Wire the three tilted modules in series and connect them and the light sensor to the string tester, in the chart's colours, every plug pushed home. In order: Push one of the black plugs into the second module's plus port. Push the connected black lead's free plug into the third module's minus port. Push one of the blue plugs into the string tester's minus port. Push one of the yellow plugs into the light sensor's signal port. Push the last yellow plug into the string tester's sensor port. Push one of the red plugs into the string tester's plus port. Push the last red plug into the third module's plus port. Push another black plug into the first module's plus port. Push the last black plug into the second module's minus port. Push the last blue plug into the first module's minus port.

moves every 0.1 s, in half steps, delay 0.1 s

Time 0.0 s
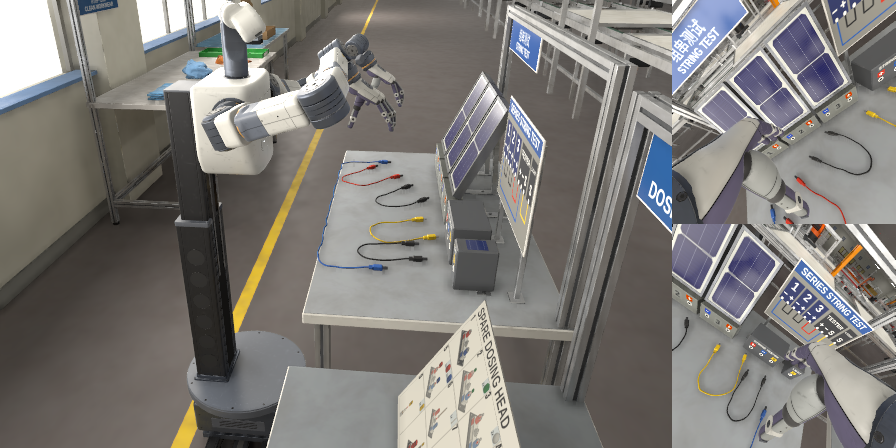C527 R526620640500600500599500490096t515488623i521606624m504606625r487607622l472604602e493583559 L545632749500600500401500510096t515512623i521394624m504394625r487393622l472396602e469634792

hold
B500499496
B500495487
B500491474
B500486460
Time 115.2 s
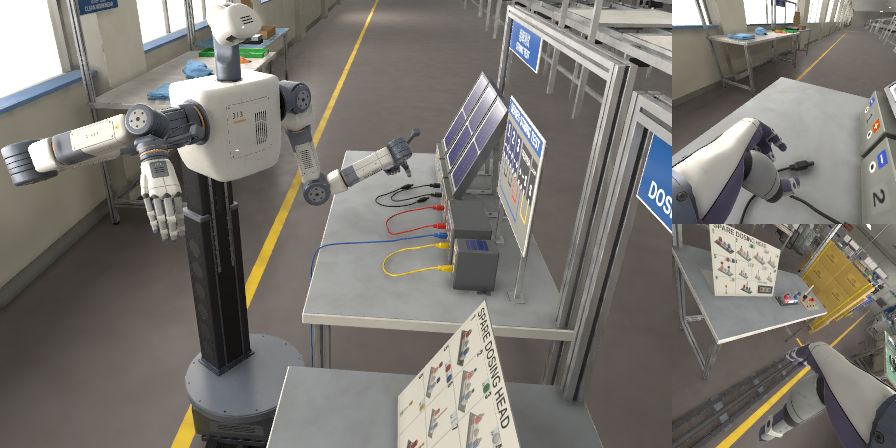C527 R412639518500600500540500408096t515488623i521606624m504606625r487607622l472604602e323616551 L565699744549579537561500421027t515482624i515424625m506457574r490460566l479461559e482695697

L501530513
L501524509500506500500
L500514504
hold
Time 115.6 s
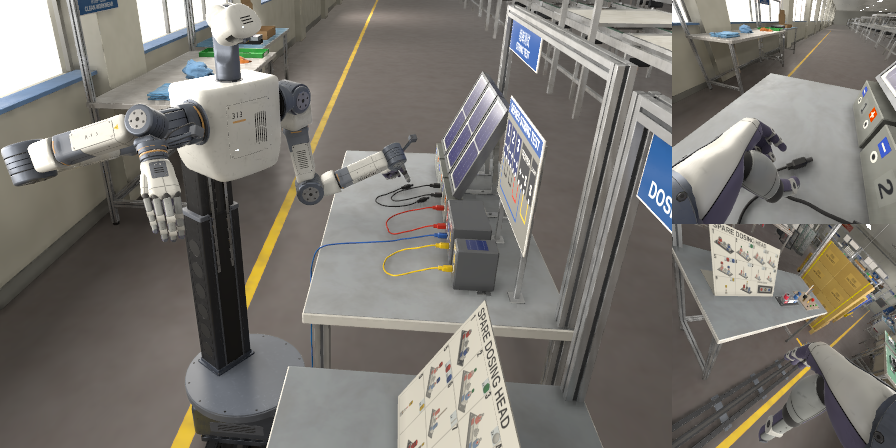C527 R412639518500600500540500408096t515488623i521606624m504606625r487607622l472604602e323616551 L566705747552579533553500415027t515482624i515424625m506457574r490460566l479461559e477696699

hold
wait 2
L502500501
L503498499
hold
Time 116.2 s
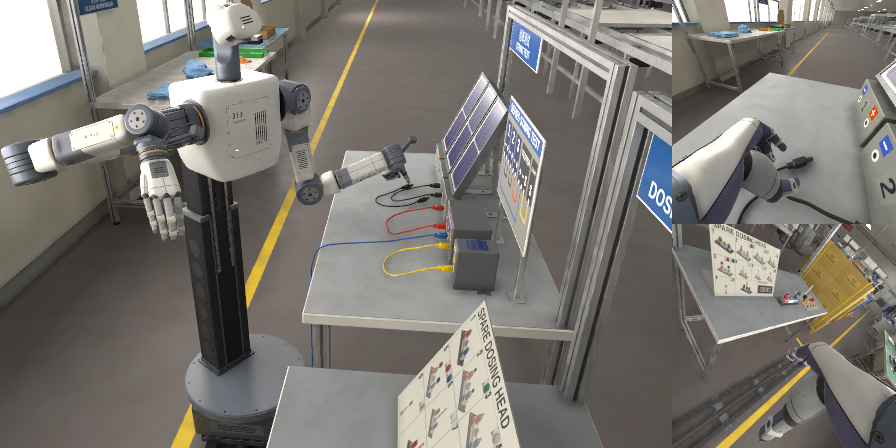C527 R412639518500600500540500408096t515488623i521606624m504606625r487607622l472604602e323616551 L566705747552579533553500415027t515482624i515424625m506457574r490460566l479461559e477696699

hold
hold
L506506511t500495500i500505500
L512514523500498500500e509496515
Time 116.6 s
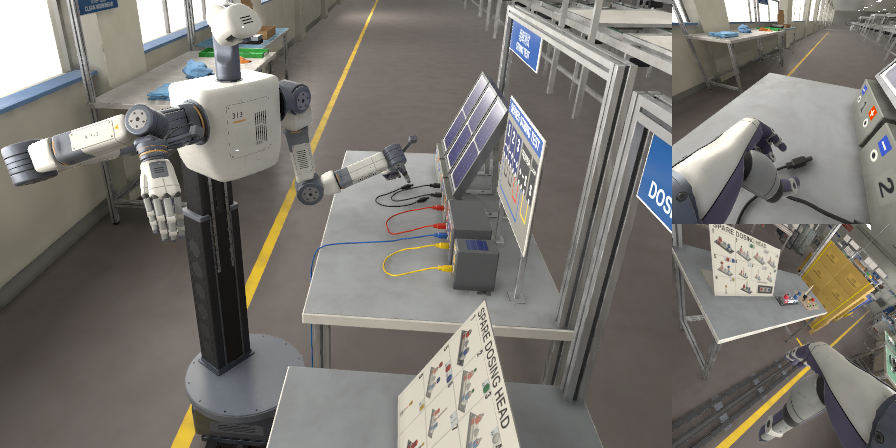C527 R412639518500600500540500408096t515488623i521606624m504606625r487607622l472604602e323616551 L566705747552579533553500415027t515482624i515425625m506457574r490460566l479461559e477696699

L517524531t500495500i500505500e512496518
L518532529500498500500t500495500i500505500e512496514
L514536523500498500500t500496500i500505500e508498508
L507534514t500496500i500505500
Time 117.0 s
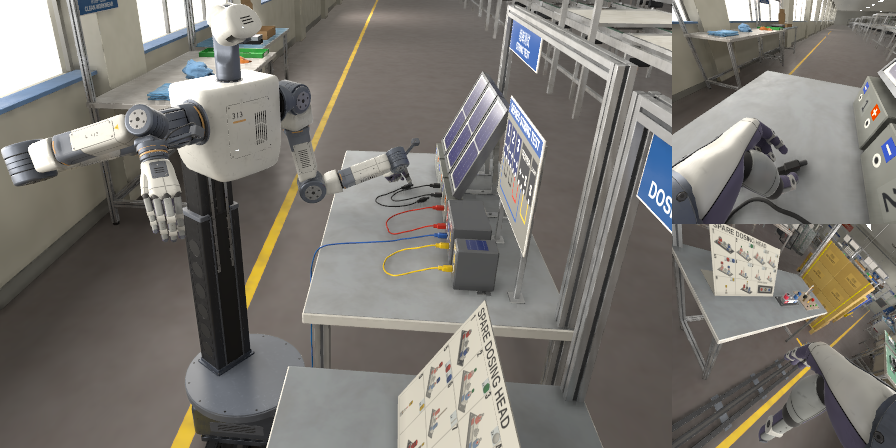C527 R412639518500600500540500408096t515488623i521606624m504606625r487607622l472604602e323616551 L569710752552579533554500416017t515476625i516431626m506457574r490460566l479461559e479695702

L502528505t500495500i500505500
L499520502t500495500i500505500
L500510500t500495500i500506500
Lt500495500i500506500
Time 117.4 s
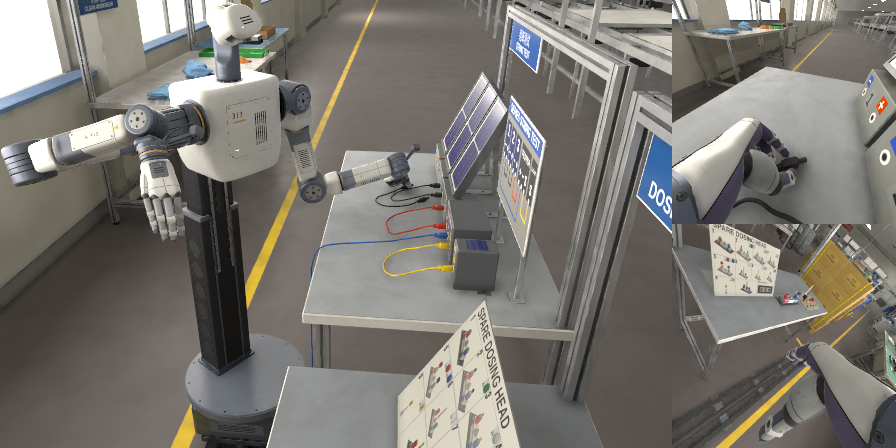C527 R412639518500600500540500408096t515488623i521606624m504606625r487607622l472604602e323616551 L570715754552579534555500416009t515470625i516437626m506457574r490460566l479461559e479695702

Lt500495500i501506500
Lt500499499i500503499
Lt501488496i502513495m500500499r500500499l500499499
Lt502476490i504523489m500500497r500500497l500500498
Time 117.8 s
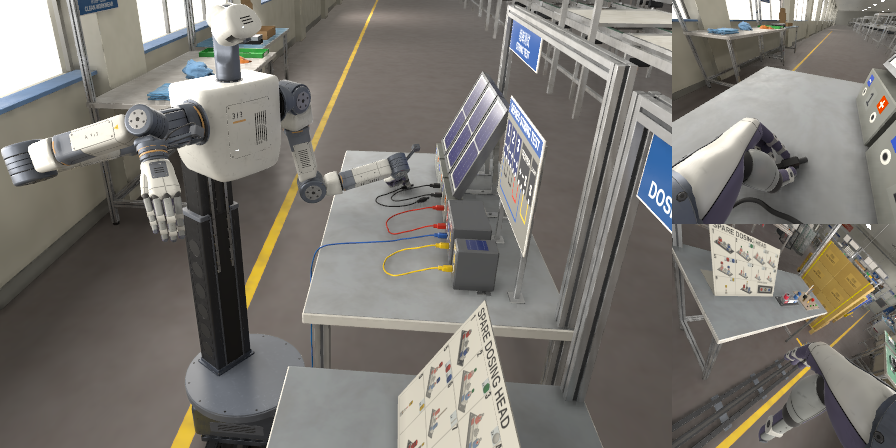C527 R412639518500600500540500408096t515488623i521606624m504606625r487607622l472604602e323616551 L570715754552579534555500416005t515469625i516441626m506456574r490460566l479461559e479695702

Lt504468486i506529485l501500497
Li505528486m500500497r500500497l501500497
Lt504470487m500500497r500500497
L498494499m500500497r500500497l501500498
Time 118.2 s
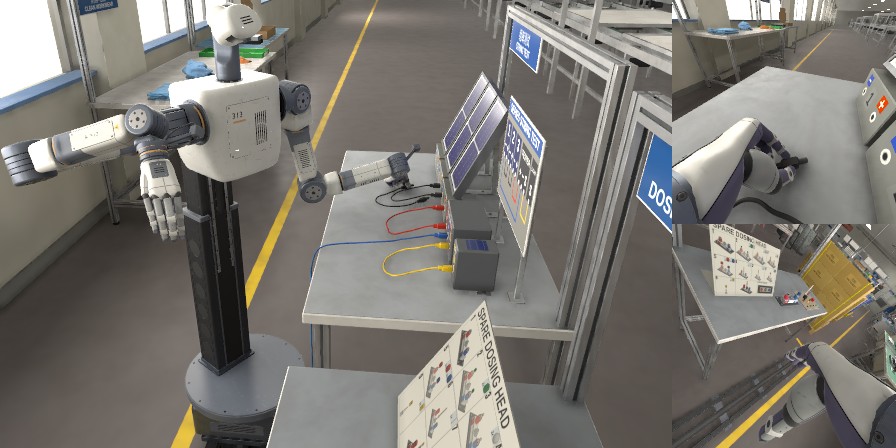C527 R412639518500600500540500408096t515488623i521606624m504606625r487607622l472604602e323616551 L570715754552579534554500416003t515467624i516442625m506456571r490460563l479461556e479695702

L498484499m500500497r500500497l500500498
L496468498
L496450500m500500497r500499497l500500498
L494430504500504500500e506496516
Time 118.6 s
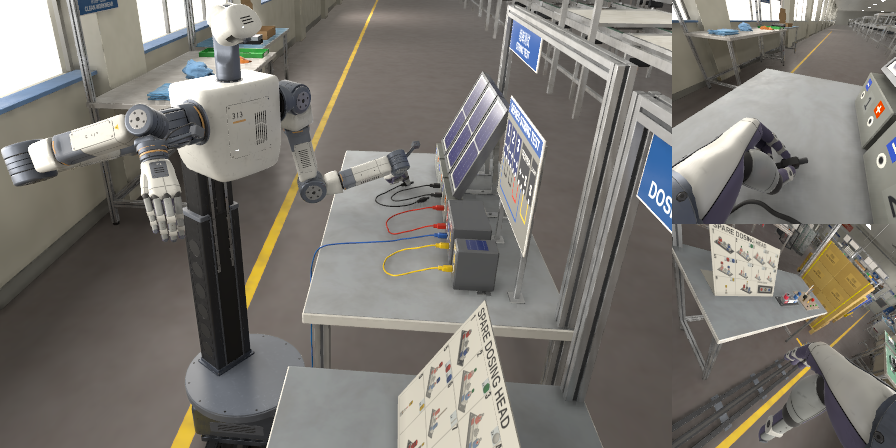C527 R412639518500600500540500408096t515488623i521606624m504606625r487607622l472604602e323616551 L570711753552579534554500416003t515466624i517442625m507456568r490460559l479461554e479695702

L494414508500508500500e508492527
L497402518507512503500m500500497r499499498l500499499e512488540
L499394528518516510500e518484551
L503394540526518515500e518478564
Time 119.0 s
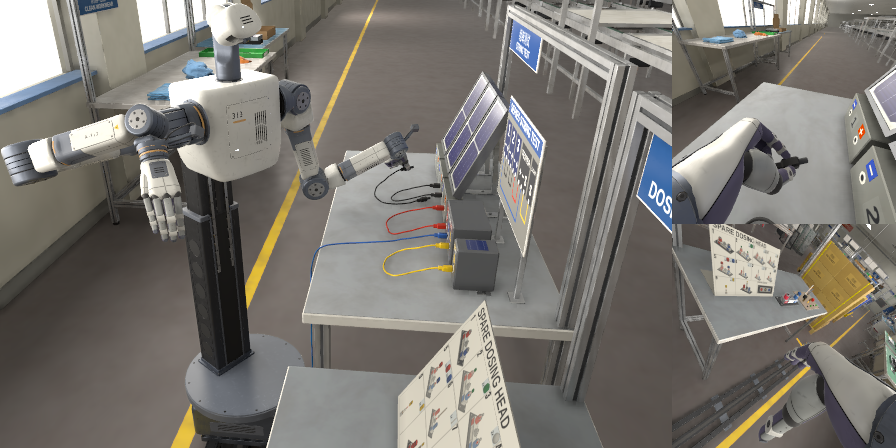C527 R412639518500600500540500408096t515488623i521606624m504606625r487607622l472604602e323616551 L569694756553578533549503413003t515466624i517442625m507456564r490459557l479460552e481694706

L508398549528518516500t505470487m500499499r500499499l500499499e518472571
L511402557529516514500e515468573
L512408564529518512500e508466573
L512416575532518511500e498464571
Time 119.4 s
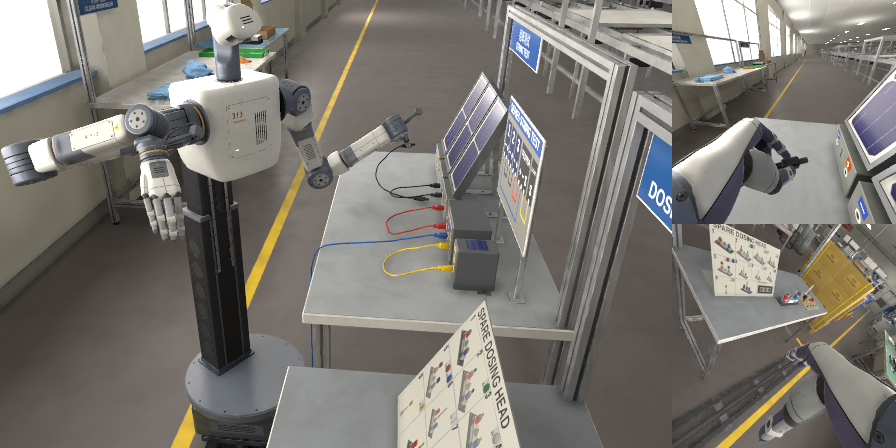C527 R412639518500600500540500408096t515488623i521606624m504606625r487607622l472604602e323616551 L570674766549577541537524411003t515467624i517442625m507455563r490458556l478459551e485689720

L511424583530518511500e490464570
L511440593526518506500e484464563
L513456603518518503500e481468555
L513484608504518500500e482474542
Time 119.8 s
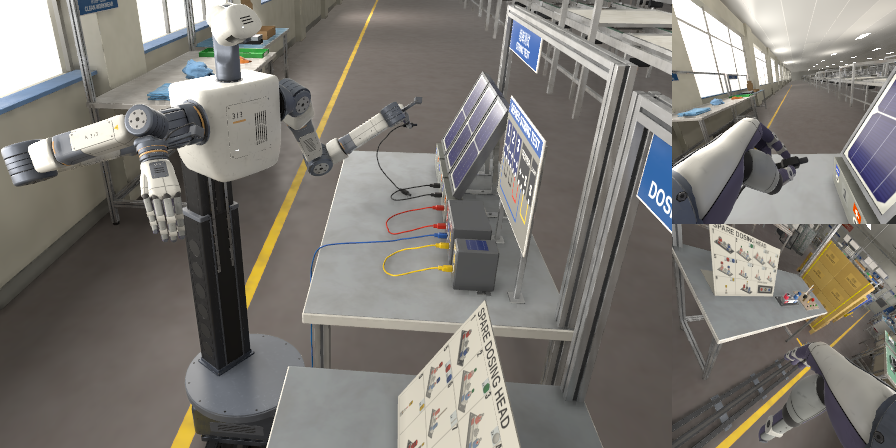C527 R412639518500600500540500408096t515488623i521606624m504606625r487607622l472604602e323616551 L573660783550571549524543413003t515467624i517442625m507455563r490458556l478459551e484682733

L514514606490518498500e487480531
L513550582478518495500e487492514
L513582536470516494500e485508494
L515602491467516495500e481520479
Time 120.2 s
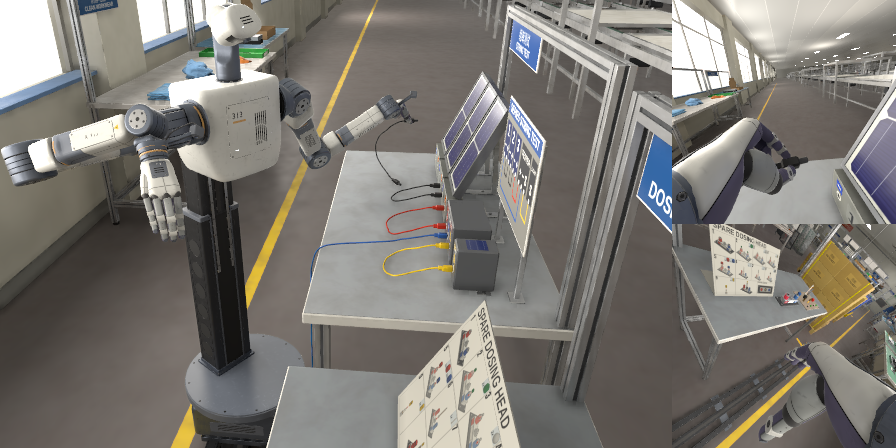C527 R412639518500600500540500408096t515488623i521606624m504606625r487607622l472604602e323616551 L576664800556574537513536408003t515467624i517442625m507455563r490458556l478459551e481677740

L514608462467518497500e480526470
L516604452467518497500e482524471
L518602451466518499500e488520473
L527598457470516498500e500514480
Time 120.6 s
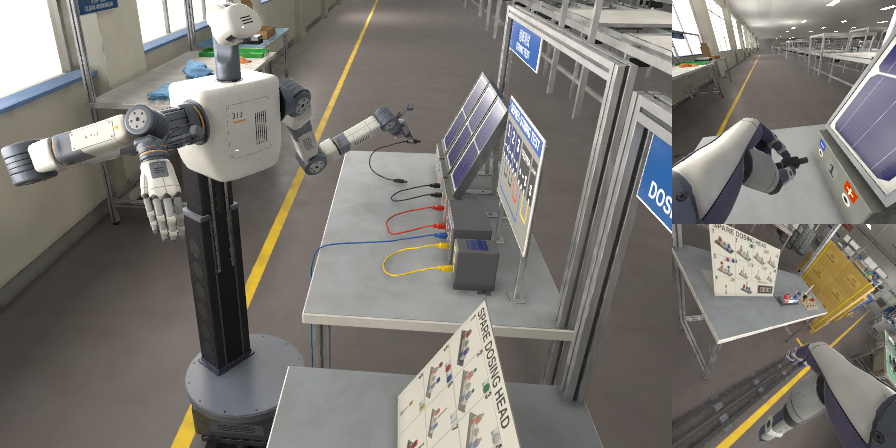C527 R412639518500600500540500408096t515488623i521606624m504606625r487607622l472604602e323616551 L579685793561578513503514401003t515467624i517442625m507455563r490458556l478459551e478681735

L539588464477514499500
L548572475485510500500
L552550485
L546530493
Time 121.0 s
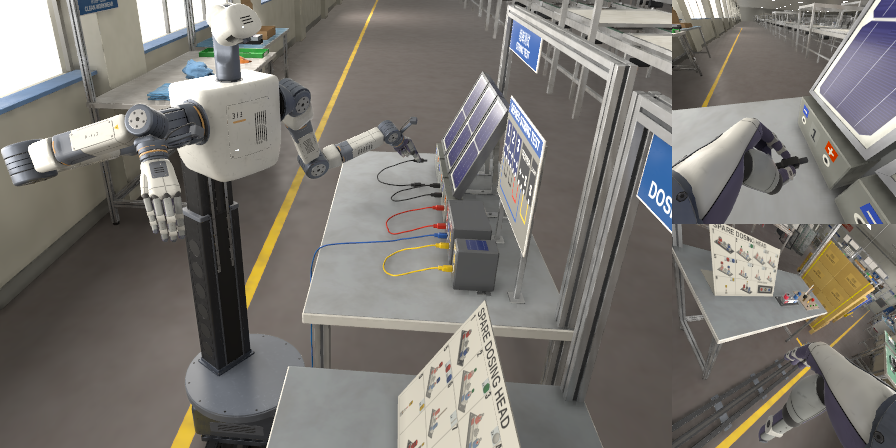C527 R412639518500600500540500408096t515488623i521606624m504606625r487607622l472604602e323616551 L587701786562579496494500400003t515467624i517442625m507455563r490458556l478459551e480683732

L536518496t506470486r500499500l500499500
L522508499
hold
L502498501
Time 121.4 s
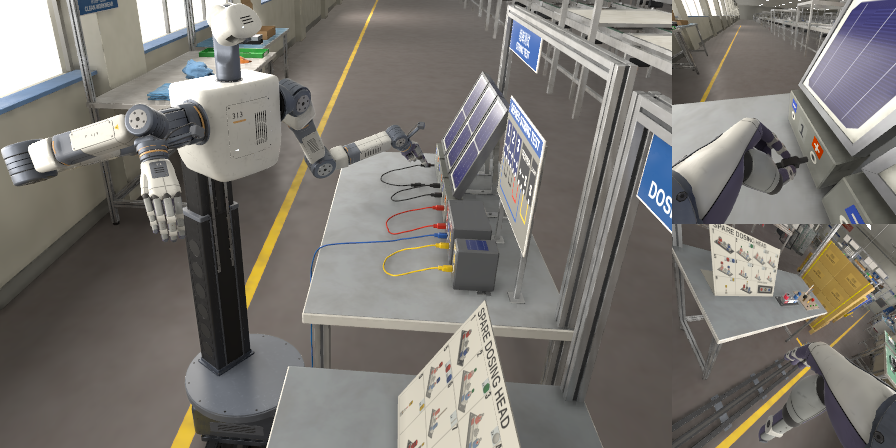C527 R412639518500600500540500408096t515488623i521606624m504606625r487607622l472604602e323616551 L594704785562579496494500400003t516466624i517442625m507455563r490457556l478458551e486683730

hold
hold
L509502499500504500500
L515502500t504471487
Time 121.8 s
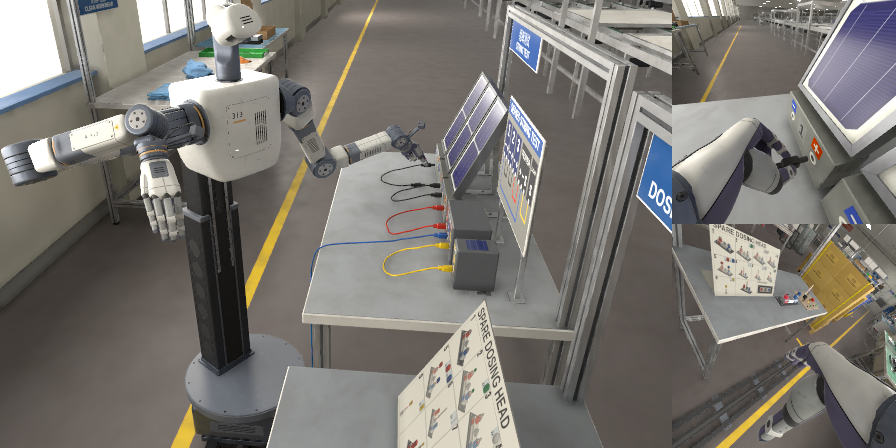C527 R412639518500600500540500408096t515488623i521606624m504606625r487607622l472604602e323616551 L594704785562579496494500400003t517466624i517442625m507455563r490457556l478458551e486682730

L517504501500504500500
L512508503
L507510503
L507508503
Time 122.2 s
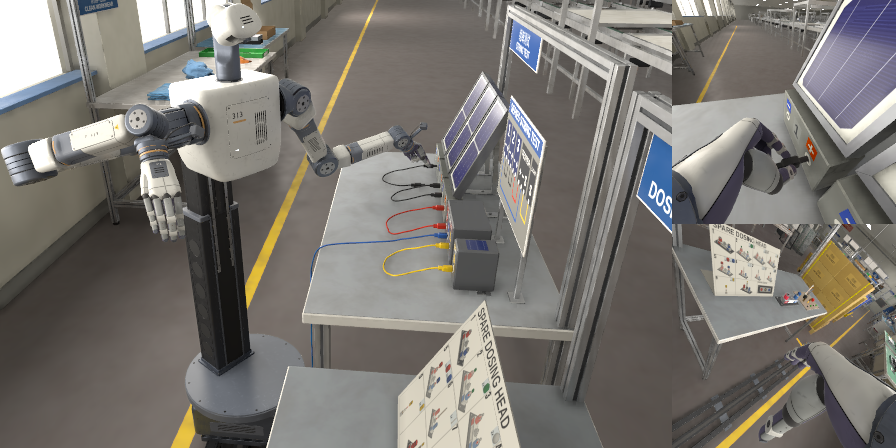C527 R412639518500600500540500408096t515488623i521606624m504606625r487607622l472604602e323616551 L596706785561579495492500400003t517466624i517442625m507455563r490457556l478458551e488681731

L507502499
L508496497
hold
hold
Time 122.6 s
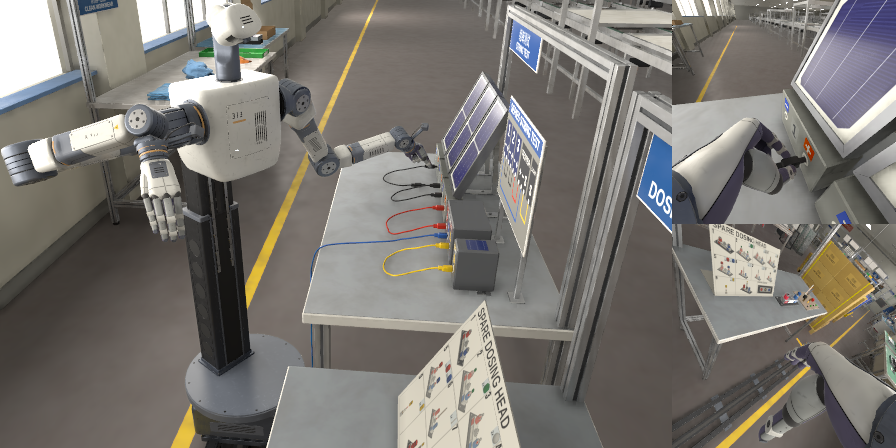C527 R412639518500600500540500408096t515488623i521606624m504606625r487607622l472604602e323616551 L598706785561579495492500400003t517466624i517442625m507455563r490457556l478458551e490681731

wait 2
L506500496t504470487i505529485
L515500491
L520500489
L521500487
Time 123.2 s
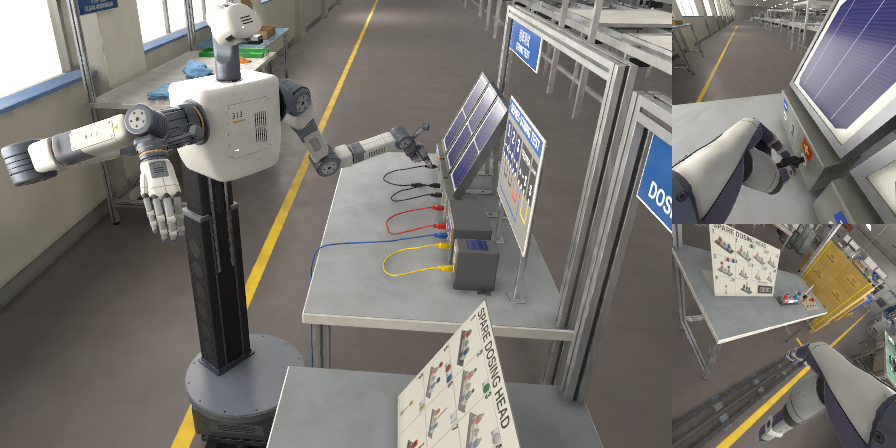C527 R412639518500600500540500408096t515488623i521606624m504606625r487607622l472604602e323616551 L599706785561579495492500400003t516466624i516441625m507455563r490457556l478458551e491681731

L521502485
L524502484e513496499
L527504483e513494499
L529504482t504473487i507533484
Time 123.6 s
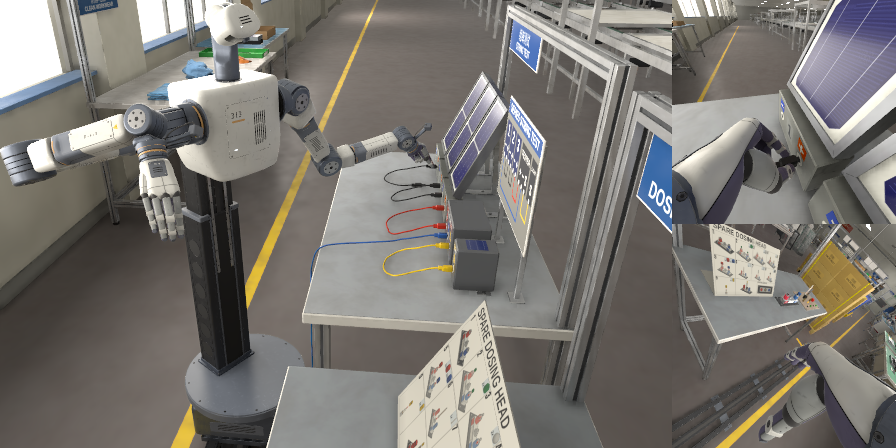C527 R411638518500600500540500408096t515488623i521606624m504606625r487607622l472604602e323616551 L600705784561579496493500400002t515463623i515439626m507455563r490457556l478458551e493681730

L529504484
L527504483
hold
hold
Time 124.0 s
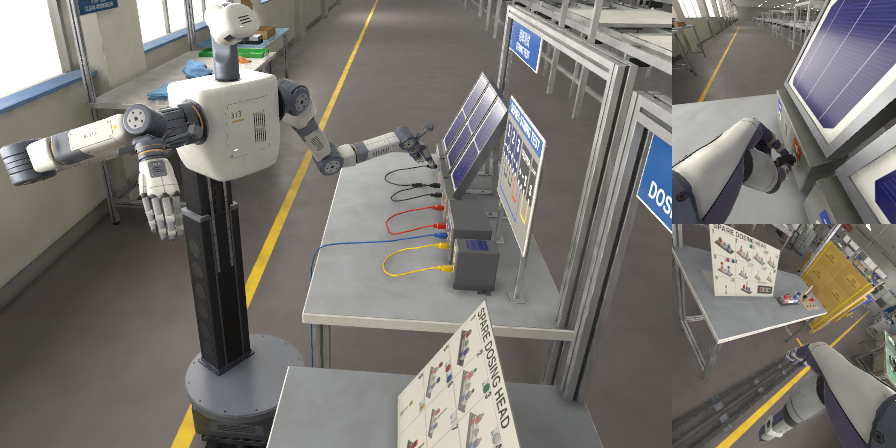C527 R411638518500600500540500408096t515488623i521606624m504606625r487607622l472604602e323616551 L602705783561579496493500400000t511460622i515436626m507455563r490457556l478458551e494680730

hold
L509502493
L502500501
L497500503
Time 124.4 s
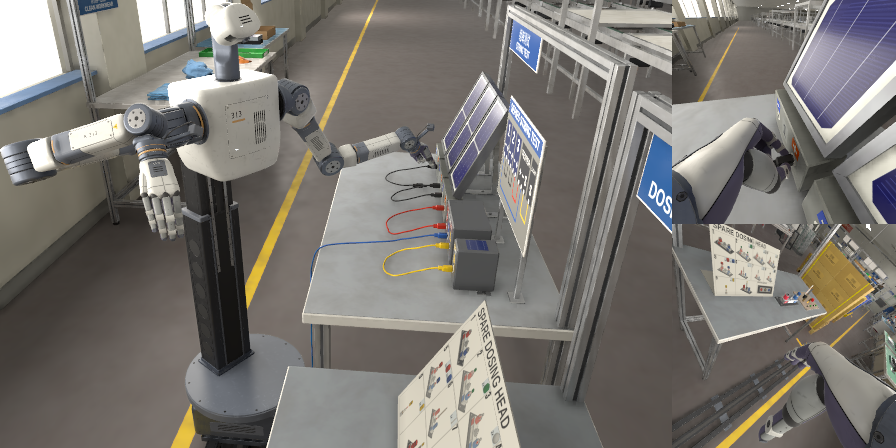C527 R411638518500600500540500408096t515488623i521606624m504606625r487607622l472604602e323616551 L602706783561579496493500400000t511460622i515436626m507455563r490457556l478458551e494680730

L496500505
L496500505
hold
hold
